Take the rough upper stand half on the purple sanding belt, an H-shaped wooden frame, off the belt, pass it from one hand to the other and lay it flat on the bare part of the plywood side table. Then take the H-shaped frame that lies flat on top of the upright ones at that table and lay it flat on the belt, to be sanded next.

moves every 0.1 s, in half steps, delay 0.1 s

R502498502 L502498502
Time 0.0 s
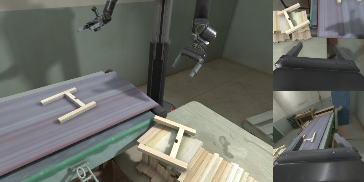C533 R416582542450517415419527553110e458530645 L556608455447577465445501584110e598572546

R502500500
R501504494502498502500
R500510484504494504500
R498516470507490507500
R497522456509488509500
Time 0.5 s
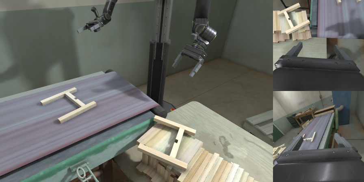C533 R415583540452518414418525552110e457531644 L556608455447577465445501584110e598572546

R495528444514484512500
R494532434516480514500
R493532422516478518500
R490532413519476522500
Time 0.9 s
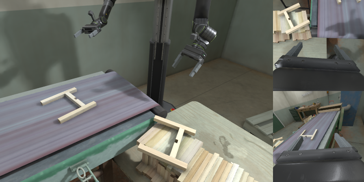C533 R414590527461522411410512543110e451538636 L556608455447577465445501584110e598572546

R487530405521474524500
R484526397523472525500 L502500502
R481522393523470527500
R477514388522470532500
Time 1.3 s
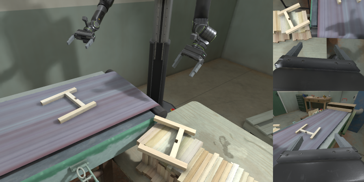C533 R411597505474530408403490524110e442548619 L556608455447577465445501584110e598572546

R471504387522470534500
R469494387524470533500
R467488389524470531500
R466486397525472527500
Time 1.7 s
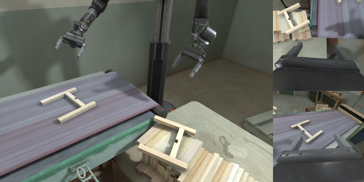C533 R404598479487541410407464497110e431553596 L556608455447577465445501584110e598572546

R469488409529474521500
R477490426532474512500
R489494443534476502500
R500498462535478492500
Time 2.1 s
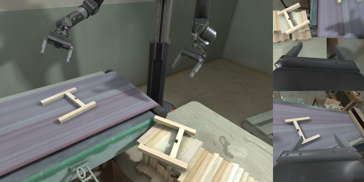C533 R397596458498559419417453468110e423551571 L556608455447577465445501584110e598572546

R511498477533478486500
R521494487530478484500
R526490495526480483500
R530486500522482481500
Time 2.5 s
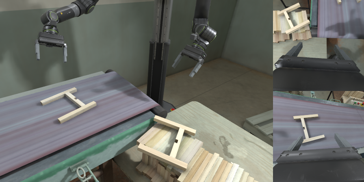C533 R398596451517576438422471444110e420545552 L556608455447577465445501584110e598572546

R530482502520484482500
R527480503516486482500
R523480505512488484500
R519482506509490489500
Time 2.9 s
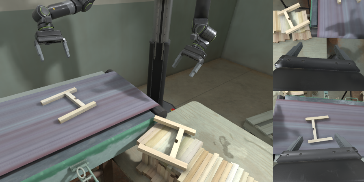C533 R404593451535581453427492432110e420540541 L556608455447577465445501584110e598572547

R515486504505492493500
R510492503504496496500
hold
hold
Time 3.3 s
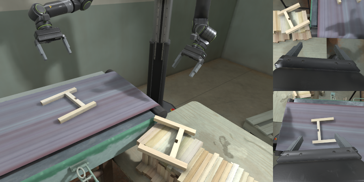C533 R407590451543580459431500428110e420538538 L556608455447577465445501584110e598572547

R502498504
hold
hold
R502504502e503504492 L502506502e499506494
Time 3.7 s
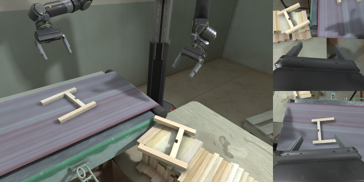C533 R407590452543580459431500428110e420538538 L556608455447577465445501584110e598572547

R502514502e503516492 L502516502e499518494
R504526502e503528492 L502528502e499530494
R502538502e503536492 L502540502e500536496
R502548502e505540489 L502550502e500540496
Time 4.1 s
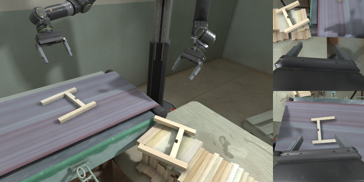C533 R407596451543580459431500428110e420541537 L556613455447577465445501584110e598575547

R502546502e505540489 L502548502e500540496
R504538504e503538492 L502540502e500540496
R504534504e501536494 L502536502e500538496
R502534504e501536494 L502534502e499538494
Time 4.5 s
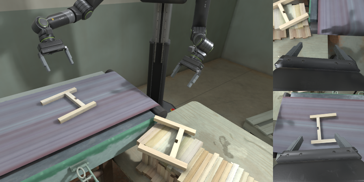C533 R407607451543580459431500428110e420553537 L556625455447577465445501584110e598587547

R502534502e501536492 L502536502e499538494
R502536502e501536492 L502538500e499540494
R502538502e501538492 L502538502e500540496
R502536502e501538494 L502536502e500540496
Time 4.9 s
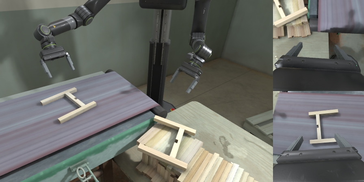C533 R407615451543580459431500428110e420559537 L556633455447577465445501584110e598593547

R502536504e501538494 L502538502e500540496
R502536504e501538494 L502538502e500540496
R502536502e501538492 L500538502e500540496
R502536502e503538492 L500540502e500540496
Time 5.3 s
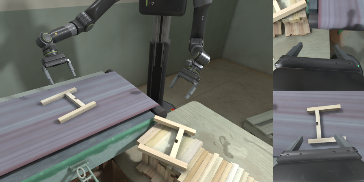C533 R407625451543580459431500428110e420571537 L556643455447577465445501584110e598605547

R502532502e501538494 L502534502e499540494
R502522502e498534498 L502522502e501538494
R502508504e500518496 L502510502e499522494
R502500504
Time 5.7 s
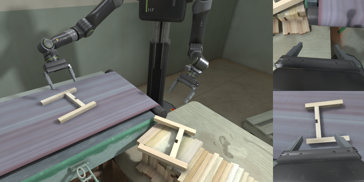C533 R407630452543580459431500428110e419578538 L556648455447577465445501584110e598612547

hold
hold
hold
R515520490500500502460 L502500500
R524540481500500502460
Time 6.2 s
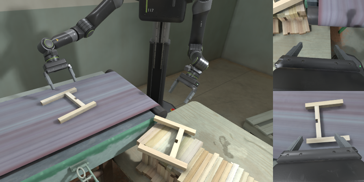C533 R407630452543580459431500428110e419578538 L556648455447577465445501584110e598612546

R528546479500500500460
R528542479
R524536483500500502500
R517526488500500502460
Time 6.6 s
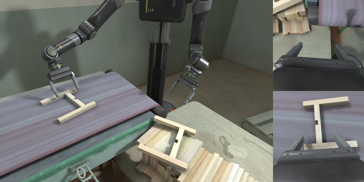C533 R413641446543581459431500428089e427579529 L556648455447577465445501584110e598612546

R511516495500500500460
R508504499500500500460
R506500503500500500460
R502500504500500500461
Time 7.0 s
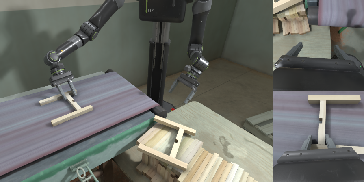C533 R414644444543581459431500428039e428579527 L556648455447577465445501584110e598612546

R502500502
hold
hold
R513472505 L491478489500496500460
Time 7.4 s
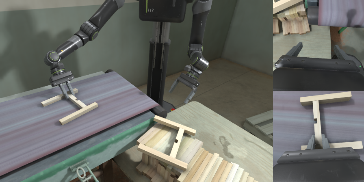C533 R414644444543581459431500428021e428579526 L556648455447577465445501584110e598612546

R529444505 L481456474502492498460
R553430504500498500500 L476442469502490498460
R573434503498496500500 L474438467502490498500
R591444503 L473436463502490498460
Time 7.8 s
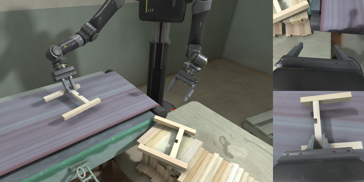C533 R422633445542581460431500427021e428585535 L552638449450578462440501580091e591611539

R599456502500496498500 L473436461502490498468
R601464500500496498500 L473438463504490498500
R603470500 L471438463504490500500
R603474504500496498500 L471440461502488498500
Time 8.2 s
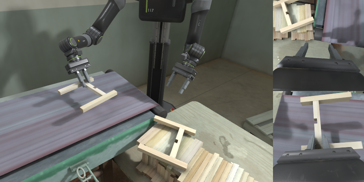C533 R441625445543581461433500426021e433590537 L546626441454580461435500576070e585608530

R603476504 L469440461502488498500
R603480502498496500500 L469440461502490498500
R605484502 L469442459502490498500
R607486503 L469444457502490498500
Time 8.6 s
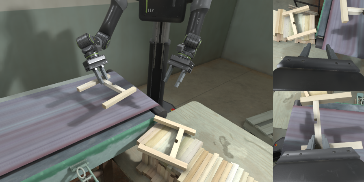C533 R463621445544581462435500424021e446597536 L539613432459581458429500570052e578602518

R605486504500496498500 L469450459502490498500
R605488504 L471468461502490498500
R603488502 L474486467500492500500
R591490503498496500500 L486496482500496500500
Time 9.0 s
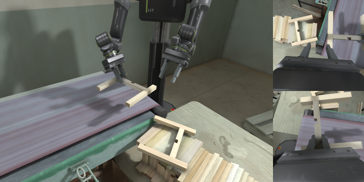C533 R487618445545581463436500423021e466602533 L531603422464583457423500564052e571594506

R575492503
R543496503
R512498503500500498500 L500498504
hold
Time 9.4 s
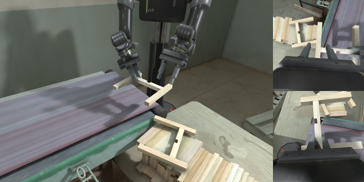C533 R503617445545581463437499422021e481603532 L530603419465583457422500563052e570593504

hold
hold
hold
R502496504 L502498504
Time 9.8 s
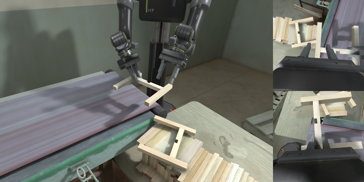C533 R502617445546581463437500422021e481603532 L529603420465583456422500563052e570593504

R502496504 L502498504
R502496504 L502498504
hold
hold
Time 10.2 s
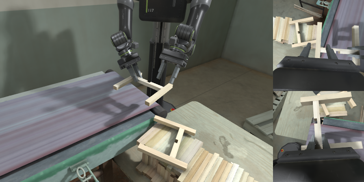C533 R503617445546581463437500422021e481603532 L530603420465583456422500563052e570593504

L488528485
L474556471
L474558469
L481546476500498500460
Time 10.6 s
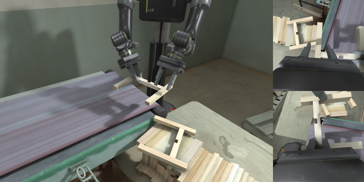C533 R503617445546581463437500422021e481603532 L525612415465583457422500563052e569592503

L490526487500498500460
L496506498498500500460
L500498502
hold
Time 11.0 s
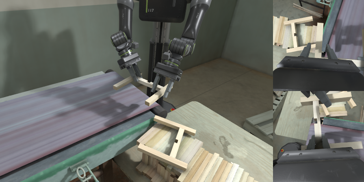C533 R503617445546581463437500422021e481603532 L524616413465583456422500562044e569591502

L500500502500500500463
hold
L502498502
hold
hold
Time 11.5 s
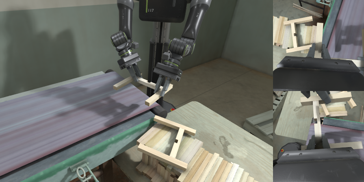C533 R503617445546581463437500422021e481603532 L524616413465583456422500562021e569591502

hold
R500498502500500502524
hold
hold
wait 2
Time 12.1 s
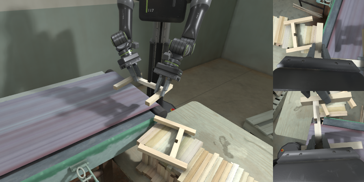C533 R503617445546581463438500422023e481603532 L524616413465583456422500562021e569591502

hold
hold
hold
R491482511500500500507
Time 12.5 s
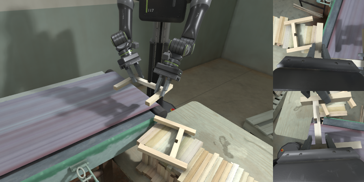C533 R503617445545581463437500422045e481603532 L524616413466583456422501562021e569591503

R475452523
R471442524 L521498506
R483452512500496500500 L557502509
R499464494500494500500 L588506510
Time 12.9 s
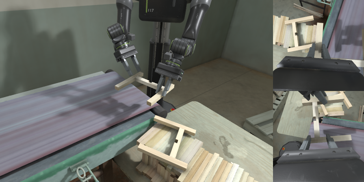C533 R498608449546581463438500422052e476602531 L527616413466583456422501562021e570592503

R512468480500494500500 L604506510
R519472472502494500500 L608508511
R520474467502494500500 L606510514
R520476465500494500500 L606512514
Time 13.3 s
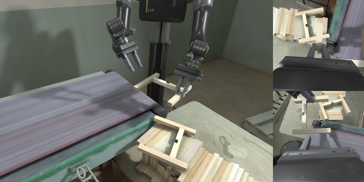C533 R501600443548581467442501419052e475597522 L553619415465583456422500563021e591598506

R522476465500494500500 L604512514
R522478465500494500500 L604512514500498500500
R522480465500492500500 L606514512500494500500
R522482465500492500500 L606516512500490500500
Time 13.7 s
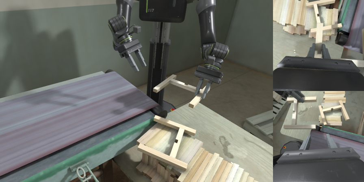C533 R505596435549581469446501416052e476592515 L574621418466583456421500562021e607600509

R522482465500494500500 L604518512500486500500
R522482465500494500500 L602520512500484500500
R522482465500494500500 L602524512500484500500
R522484463500494500500 L602528512500486500500
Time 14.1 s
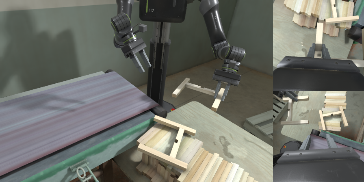C533 R510593427551582473451502413052e478585507 L597626420471583452415500553021e626598515

R522484463500494500500 L600530512500486500500
R522484465500494500500 L598536511500484500500
R520484465500494498500 L596542511500484500500
R520486467500494498500 L590550512500484500500
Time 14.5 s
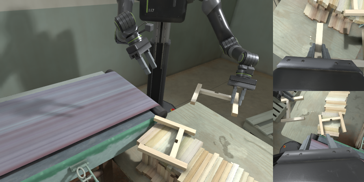C533 R516590418552582476455502411052e481576499 L620634421476583449410500543021e640594522

R519486470500494500500 L580562511500484500500
R517488474 L563572509500486500500
R514490478498496500500 L541576507500486500500
R508492485 L519558506500490500500
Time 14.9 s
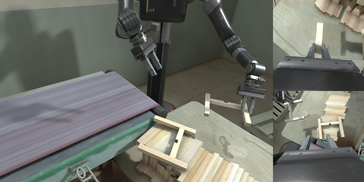C533 R520587411553582478458503409052e482566493 L637650423482583447405500532021e644592525

R502494496 L504524504
R498496504500500500500
hold
R498498504
